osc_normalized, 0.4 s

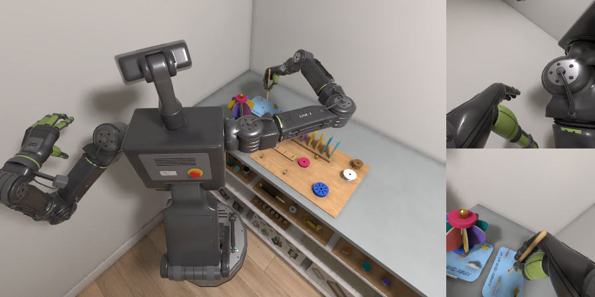R 474 -353 186, -5 17 -98, 77 64 7, 0, tips 15 39 125, 22 55 125, 4 53 125, -10 43 55, -22 42 51. L 9 342 374, 69 14 -71, -73 17 -66, 96, tips 15 12 123, 21 -106 124, 4 -106 125, -13 -107 122, -28 -104 102. Base. Camera -441 -162 879, 61 3 -79, 0 -100 -4

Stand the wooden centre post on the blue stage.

[0.226, -0.003, -0.132, 0.124, 0.115, -0.280, 1.00, 0.000, 0.000, 0.000, 0.000, 0.000, 0.000, 0.000, 0.000, 0.000, 0.000, 0.000, 0.000, 0.000, 0.000, 0.000, 0.000, 0.000, 0.000, 0.000, 0.000, 0.000, -1.00, 0.000, 0.000, 0.000, 0.000, 0.000, 0.000, 0.000, 0.000, 0.000, 0.000, 0.000, 0.000, 0.000, 0.000, 0.000, 0.000, 0.000, 0.000]
